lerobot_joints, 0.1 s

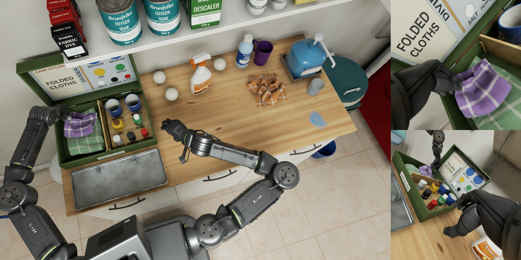R joints 81 76 -74 135 62 -46 37, 469 -177 1074, 30 19 -94, 79 50 35, 53, tips 12 6 104, 18 72 106, 4 72 105, -10 72 102, -23 72 92. L joints 93 32 -96 58 85 -61 20, 692 228 995, -14 1 -99, -98 14 14, 0, tips 12 -36 105, 18 -42 105, 4 -40 106, -10 -38 102, -23 -39 91. Torso joints 719. Base. Camera 78 -159 2077, 35 -11 -93, -29 -96 1
{"right_j1.pos": 81.0, "right_j2.pos": 76.5, "right_j3.pos": -74.3, "right_j4.pos": 135.2, "right_j5.pos": 62.3, "right_j6.pos": -46.0, "right_j7.pos": 37.4, "right_grip.pos": 66, "right_thumb_x.pos": 12.3, "right_thumb_y.pos": 6.2, "right_thumb_z.pos": 104.3, "right_index_x.pos": 18.1, "right_index_y.pos": 71.9, "right_index_z.pos": 105.8, "right_middle_x.pos": 3.7, "right_middle_y.pos": 72.3, "right_middle_z.pos": 105.2, "right_ring_x.pos": -10.5, "right_ring_y.pos": 72.5, "right_ring_z.pos": 102.2, "right_little_x.pos": -22.5, "right_little_y.pos": 72.4, "right_little_z.pos": 92.4, "left_j1.pos": 93.3, "left_j2.pos": 32.4, "left_j3.pos": -95.6, "left_j4.pos": 57.8, "left_j5.pos": 85.2, "left_j6.pos": -60.5, "left_j7.pos": 19.9, "left_grip.pos": 0, "left_thumb_x.pos": 11.9, "left_thumb_y.pos": -36.4, "left_thumb_z.pos": 105.3, "left_index_x.pos": 17.8, "left_index_y.pos": -41.5, "left_index_z.pos": 105.3, "left_middle_x.pos": 3.8, "left_middle_y.pos": -39.7, "left_middle_z.pos": 106.4, "left_ring_x.pos": -10.0, "left_ring_y.pos": -38.4, "left_ring_z.pos": 102.5, "left_little_x.pos": -23.4, "left_little_y.pos": -39.4, "left_little_z.pos": 91.4, "t1.pos": 719.0, "forward.pos": 0.0, "left.pos": 0.0, "turn_left.pos": 0.0}

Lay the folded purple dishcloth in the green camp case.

{"right_j1.pos": 81.0, "right_j2.pos": 76.5, "right_j3.pos": -74.3, "right_j4.pos": 135.2, "right_j5.pos": 62.3, "right_j6.pos": -46.0, "right_j7.pos": 37.4, "right_grip.pos": 66, "right_thumb_x.pos": 12.4, "right_thumb_y.pos": 6.3, "right_thumb_z.pos": 104.3, "right_index_x.pos": 18.0, "right_index_y.pos": 72.1, "right_index_z.pos": 105.8, "right_middle_x.pos": 3.8, "right_middle_y.pos": 72.5, "right_middle_z.pos": 105.3, "right_ring_x.pos": -10.4, "right_ring_y.pos": 71.7, "right_ring_z.pos": 102.5, "right_little_x.pos": -23.2, "right_little_y.pos": 75.5, "right_little_z.pos": 91.2, "left_j1.pos": 92.1, "left_j2.pos": 29.9, "left_j3.pos": -94.9, "left_j4.pos": 52.0, "left_j5.pos": 86.2, "left_j6.pos": -59.8, "left_j7.pos": 15.2, "left_grip.pos": 0, "left_thumb_x.pos": 16.0, "left_thumb_y.pos": -63.8, "left_thumb_z.pos": 93.2, "left_index_x.pos": 16.0, "left_index_y.pos": -26.3, "left_index_z.pos": 98.5, "left_middle_x.pos": 4.3, "left_middle_y.pos": -31.1, "left_middle_z.pos": 101.7, "left_ring_x.pos": -10.0, "left_ring_y.pos": -38.3, "left_ring_z.pos": 102.5, "left_little_x.pos": -23.4, "left_little_y.pos": -39.3, "left_little_z.pos": 91.4, "t1.pos": 719.0, "forward.pos": 0.0, "left.pos": -0.1, "turn_left.pos": 0.0}
